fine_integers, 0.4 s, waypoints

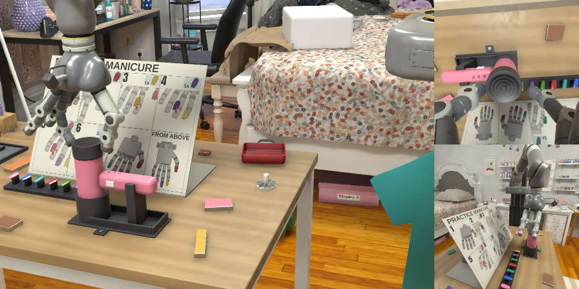R 690 293 171, 0 1 -100, 100 -3 0, 68, tips 0 -47 176, 30 123 159, 0 44 177, -30 123 158. Base. Camera -10 1156 558, 41 -84 -35, -90 -43 -2
69006,29282,17141,-22471,-21856,-193,6775,0,-4680,17559,3034,12278,15877,0,4425,17744,-3035,12325,15836,0,0,0

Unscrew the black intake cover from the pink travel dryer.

68839,29537,17113,-29253,-11215,-154,6698,0,-4711,17556,3034,12490,15674,0,4449,17748,-3034,12510,15716,-10,1,1
